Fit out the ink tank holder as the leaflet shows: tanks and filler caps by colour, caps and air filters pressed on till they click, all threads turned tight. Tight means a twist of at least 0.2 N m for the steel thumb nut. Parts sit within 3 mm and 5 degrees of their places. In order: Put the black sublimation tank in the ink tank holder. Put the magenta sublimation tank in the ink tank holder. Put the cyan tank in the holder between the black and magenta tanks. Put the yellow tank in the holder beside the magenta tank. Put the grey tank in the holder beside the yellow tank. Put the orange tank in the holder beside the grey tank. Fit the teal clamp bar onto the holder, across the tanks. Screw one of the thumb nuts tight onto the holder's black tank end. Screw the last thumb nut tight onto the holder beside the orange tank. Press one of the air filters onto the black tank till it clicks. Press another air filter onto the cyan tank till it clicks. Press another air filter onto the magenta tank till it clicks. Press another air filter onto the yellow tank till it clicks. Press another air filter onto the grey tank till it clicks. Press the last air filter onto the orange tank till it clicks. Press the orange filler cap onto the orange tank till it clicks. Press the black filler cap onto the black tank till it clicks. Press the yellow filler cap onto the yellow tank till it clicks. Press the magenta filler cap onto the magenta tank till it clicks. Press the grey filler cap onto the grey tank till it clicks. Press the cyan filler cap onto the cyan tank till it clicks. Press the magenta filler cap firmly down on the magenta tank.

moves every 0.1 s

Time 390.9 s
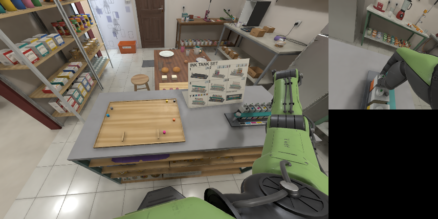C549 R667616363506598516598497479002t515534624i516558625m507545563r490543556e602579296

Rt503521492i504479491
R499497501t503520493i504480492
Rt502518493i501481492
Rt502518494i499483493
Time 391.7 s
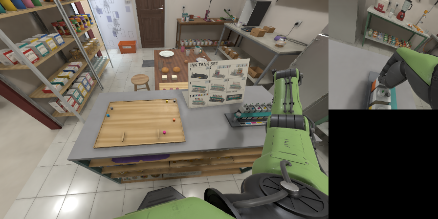C549 R667615364506598518598497480000t517540622i517554624m507544566r490542558e602579296

R499502496t498488502i498512501m500499506r500500507
Rt498488502i498512502r500499506
Rt499494501i498508501m500500502
R500492500t500498500i499502500
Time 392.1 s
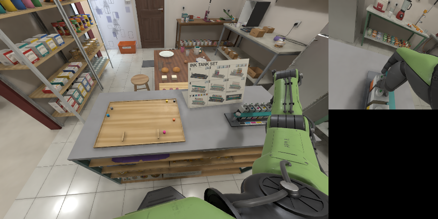C549 R667616363506598517598497479013t515528624i515567626m507544571r490541566e602579297

R499478501500499500500i500499500m500500502
R499476500m499500502
R499486499
hold
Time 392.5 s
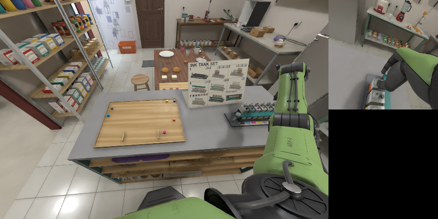C549 R667608364506598517598497480011t515528624i515566626m506543573r490540566e603577297

Rm500500501
hold
hold
hold
hold
